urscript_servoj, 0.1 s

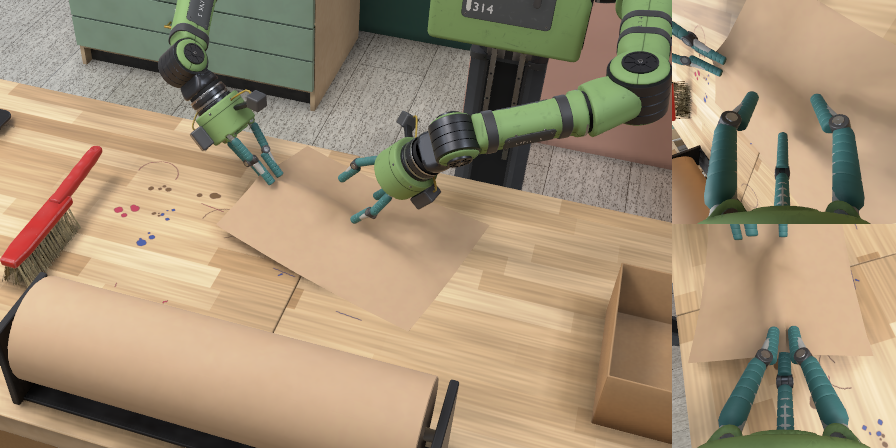R joints 90 77 -109 89 -39 57 -116, 473 -307 56, 19 71 -68, 92 10 37, 13. L joints 86 8 -99 71 121 -52 95, 482 -149 62, -16 -62 -77, -74 59 -33, 68. Torso joints 694. Camera 1583 138 1021, -71 -21 -67, -30 95 2
servoj([1.5762, 1.3373, -1.9109, 1.5619, -0.6779, 0.9916, -2.0272]) # right
rq_move(222) # right
servoj([1.5001, 0.1354, -1.7211, 1.2446, 2.1112, -0.9094, 1.6664]) # left
rq_move(86) # left
set_torso([0.694])

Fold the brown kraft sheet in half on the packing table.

servoj([1.6241, 1.3298, -1.9635, 1.5776, -0.6967, 0.9749, -2.0041]) # right
servoj([1.5159, 0.3380, -1.7370, 1.4423, 2.1100, -0.9030, 1.6526]) # left
rq_move(109) # left
set_torso([0.696])
